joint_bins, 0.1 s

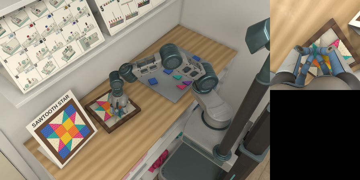R joints 26 -75 43 78 0 60 55, 513 280 70, -1 -1 -100, 100 -10 -1, 16, tips 0 -17 158, 18 0 158, 0 18 158, -17 0 158. Torso joints 530. Base. Camera -102 852 1229, 43 -49 -76, -76 -65 -1

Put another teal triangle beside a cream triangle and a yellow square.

126 129 131 124 129 128 130 2 128 128 128 128 128 128 128 128 128 128 128 128 129 128 128 128
